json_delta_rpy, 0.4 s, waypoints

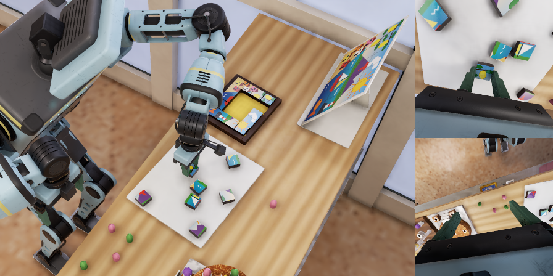R 357 -244 223, 0 0 -100, 0 100 0, 110. L 488 121 51, 0 0 -100, 3 -100 0, 35. Base. Camera 1023 -700 1579, -29 50 -81, 82 57 5

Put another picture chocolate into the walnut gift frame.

{"right": {"position": {"x": -0.1, "y": 0.5, "z": 0.2}}, "left": {"position": {"x": 18.9, "y": 154.7, "z": 21.2}, "rotation": {"roll": 0.0, "pitch": 0.3, "yaw": -1.0}, "grip": 0.28}, "base": {"forward": 0.0, "left": 0.1, "turn_left": 0.0}}
